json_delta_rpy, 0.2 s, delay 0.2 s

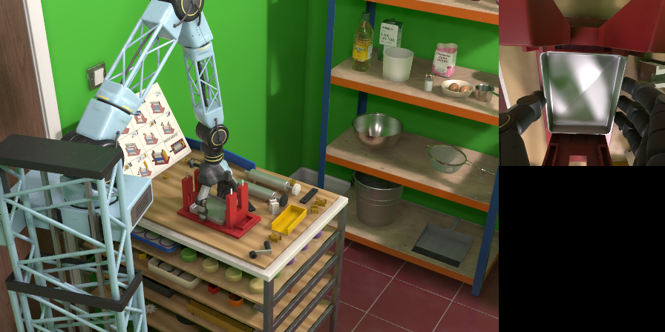R 489 -197 55, 0 -1 -100, 94 -33 1, 105, tips 0 -65 176, 30 63 178, 0 63 178, -30 63 179. Base. Camera -1330 -820 1347, 83 23 -51, 27 -96 0

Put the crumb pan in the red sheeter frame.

{"arm": {"position": {"x": -0.1, "y": -1.8, "z": -0.1}, "rotation": {"roll": -0.6, "pitch": 0.5, "yaw": 0.0}, "grip": 0.59}}
